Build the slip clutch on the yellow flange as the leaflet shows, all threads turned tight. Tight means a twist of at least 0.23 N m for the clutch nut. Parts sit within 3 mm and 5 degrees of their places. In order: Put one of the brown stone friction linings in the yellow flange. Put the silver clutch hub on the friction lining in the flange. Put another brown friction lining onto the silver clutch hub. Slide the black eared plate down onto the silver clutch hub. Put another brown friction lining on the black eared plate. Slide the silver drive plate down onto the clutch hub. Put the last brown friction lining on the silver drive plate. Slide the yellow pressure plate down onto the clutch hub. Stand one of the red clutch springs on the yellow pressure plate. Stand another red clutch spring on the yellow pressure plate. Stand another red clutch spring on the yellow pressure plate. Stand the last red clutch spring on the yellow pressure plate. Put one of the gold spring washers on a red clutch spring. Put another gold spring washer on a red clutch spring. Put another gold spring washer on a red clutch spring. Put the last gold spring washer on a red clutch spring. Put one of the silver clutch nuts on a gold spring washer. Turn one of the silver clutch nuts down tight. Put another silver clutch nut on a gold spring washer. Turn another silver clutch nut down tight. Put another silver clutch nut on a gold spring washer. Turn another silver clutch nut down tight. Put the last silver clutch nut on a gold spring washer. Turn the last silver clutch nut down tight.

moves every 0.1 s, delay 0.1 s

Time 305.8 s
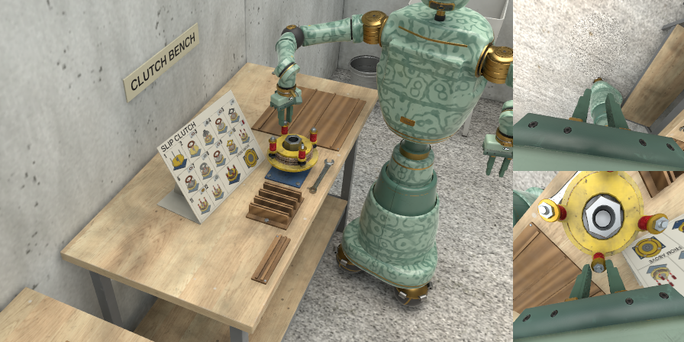C538 R525777668500600500423500436027e533725740 L682761575499600501403499524028e751715598

R500498500
R500493500500501500500
R500487501500500500503
R500481504500498500500
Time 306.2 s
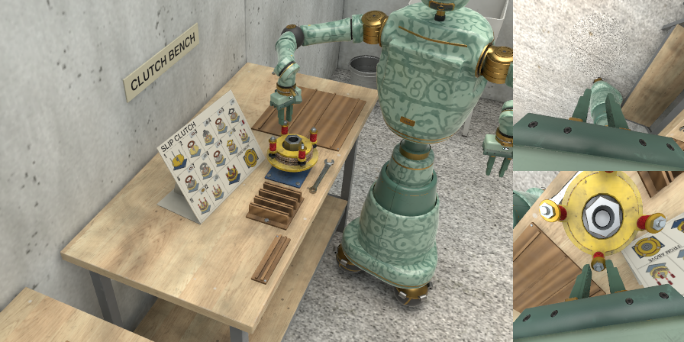C538 R525774668500600500423500436030e533724740 L682761575499600501403499524028e751715598

R500480510500496500500
R500486522500492500500
R499494534500488500500
R499500545500484500500
